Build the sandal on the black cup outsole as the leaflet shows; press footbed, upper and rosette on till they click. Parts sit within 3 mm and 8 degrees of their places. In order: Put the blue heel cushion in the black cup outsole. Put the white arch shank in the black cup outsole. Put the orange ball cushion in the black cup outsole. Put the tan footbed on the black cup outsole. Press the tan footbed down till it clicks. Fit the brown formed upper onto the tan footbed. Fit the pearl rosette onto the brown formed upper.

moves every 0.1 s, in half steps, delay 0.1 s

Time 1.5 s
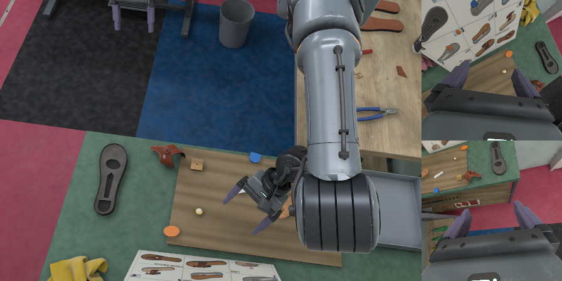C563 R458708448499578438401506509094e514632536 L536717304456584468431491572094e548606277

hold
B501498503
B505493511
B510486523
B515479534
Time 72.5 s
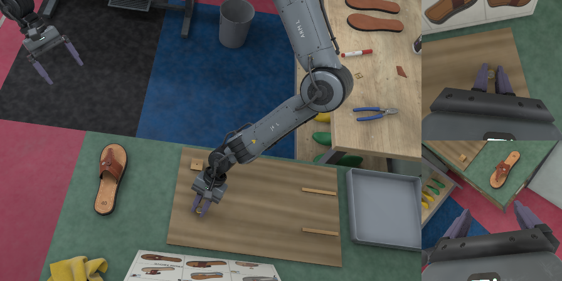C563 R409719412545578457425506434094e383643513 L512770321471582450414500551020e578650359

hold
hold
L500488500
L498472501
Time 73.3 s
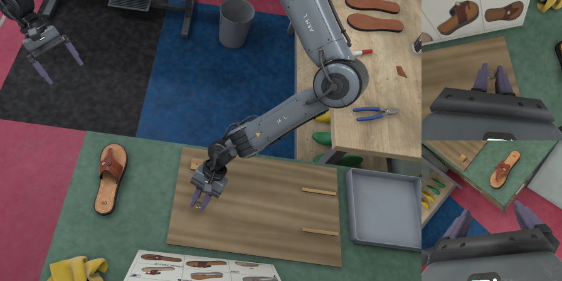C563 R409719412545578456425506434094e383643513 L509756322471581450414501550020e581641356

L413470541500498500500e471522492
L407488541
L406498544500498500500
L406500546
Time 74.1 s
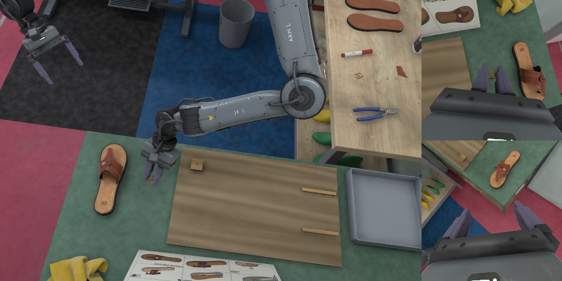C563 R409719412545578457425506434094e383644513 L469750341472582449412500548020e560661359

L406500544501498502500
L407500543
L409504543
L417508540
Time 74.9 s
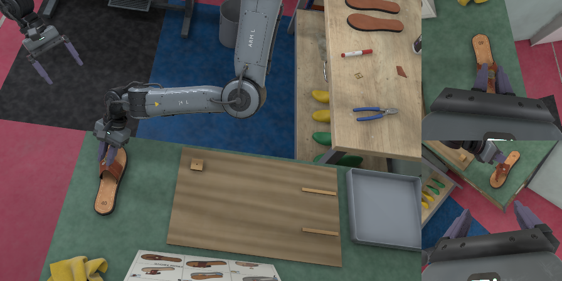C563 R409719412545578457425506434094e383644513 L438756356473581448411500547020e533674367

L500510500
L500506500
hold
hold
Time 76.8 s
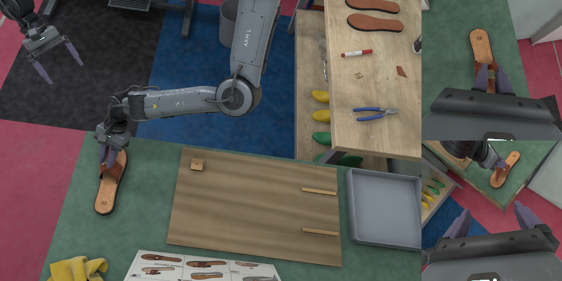C563 R409719412545578457425506434094e383644513 L438760356473581448412500547020e532674368

L500508500
L500508500
hold
L500504500
L500500500
L500496500
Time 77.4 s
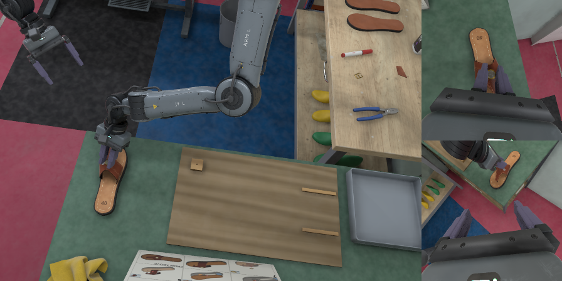C563 R409719412545578457425506434094e383644513 L438761356473581448412500547020e531674368

L500492500
L500492500
hold
hold
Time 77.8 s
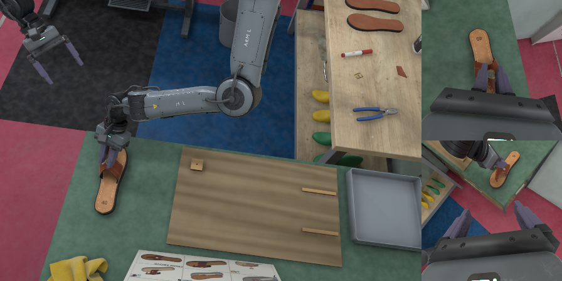C563 R409719412545578457425506434094e383644513 L438760356473581449412500547020e532674368

L499500498
L499504498
L500504500
L500504500500500500515
L500502500500500500511
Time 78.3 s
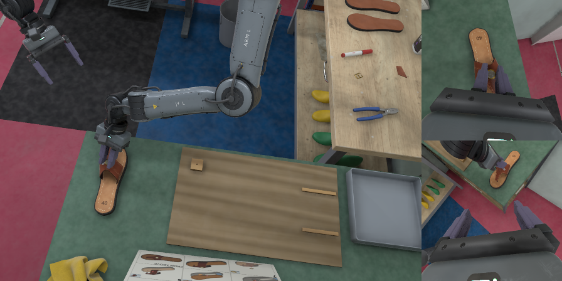C563 R409719412545578457425506434094e383644513 L438761356473581448412500547020e531674368

L500502500
hold
hold
hold
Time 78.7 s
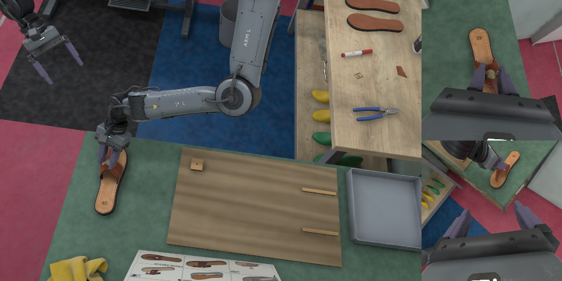C563 R409719412545578457425506434094e383644513 L438761356473581448412500547031e531674368

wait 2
L500488500
L500474500500500500540
L503458501500498500540
L504442509500500500540
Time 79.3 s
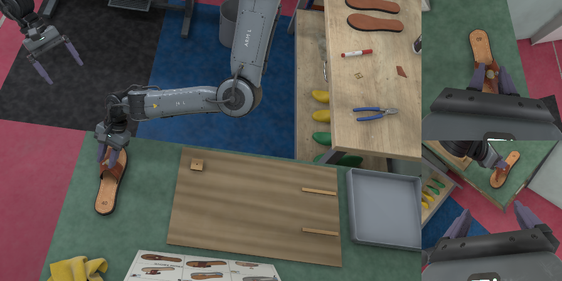C563 R409719412545578457425506434094e383644513 L438757356473581448411500547031e533674367

L508430520500500500540
L515424526500500500540
L516426530500500500534
L516432528
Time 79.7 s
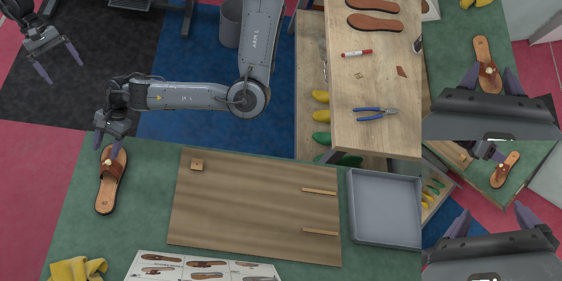C563 R409719412545578457425506434094e383644513 L440741361472581449412499547067e540673367

L511450522
L508470514
L502486506
L499496503
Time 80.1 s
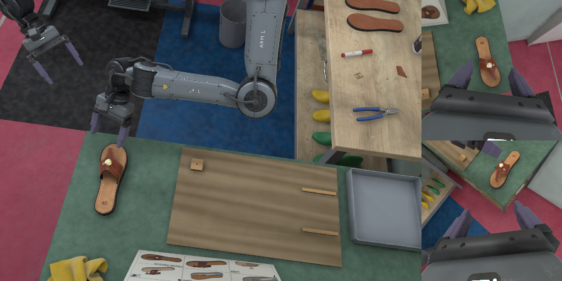C563 R409719412545578457425506434094e383644513 L442732365472581448412500547080e543675369

hold
hold
hold
hold
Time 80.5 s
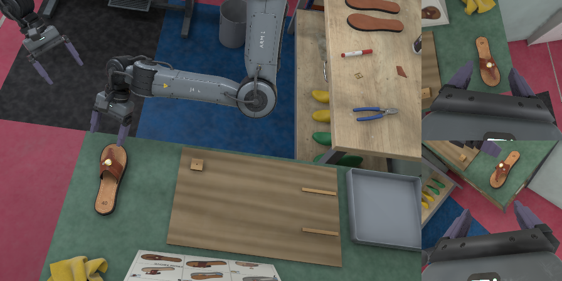C563 R409719412545578457425506434094e383644513 L442732365473581448411500546080e543675369

hold
hold
hold
hold
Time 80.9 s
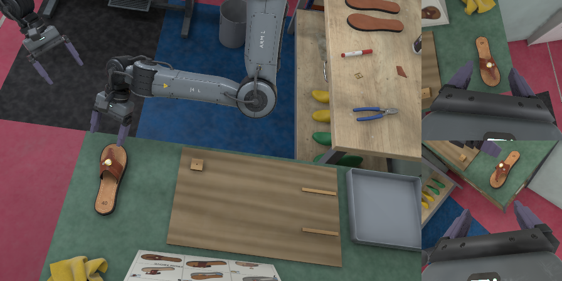C563 R409719412545578457425506434094e383644513 L442732365473581448411500546080e543675369

done
